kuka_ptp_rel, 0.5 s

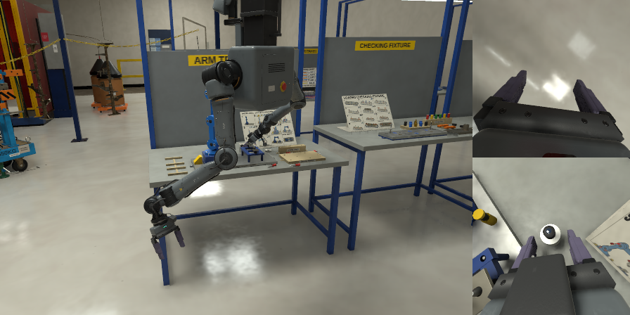R joints 7 57 -31 65 -25 13 43, 501 -509 808, 64 30 -71, 42 -91 0, 64. L joints -17 4 43 73 4 -84 -54, 72 530 669, -42 -4 -91, 9 99 -8, 94. Torso joints 525. Base. Camera -893 1245 1456, 61 -73 -31, -77 -64 -2

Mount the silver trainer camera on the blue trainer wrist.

R: PTP_REL {A1 3.87, A2 -3.24, A3 -2.02, A4 -4.89, A5 -0.82, A6 0.34, A7 -2.33}
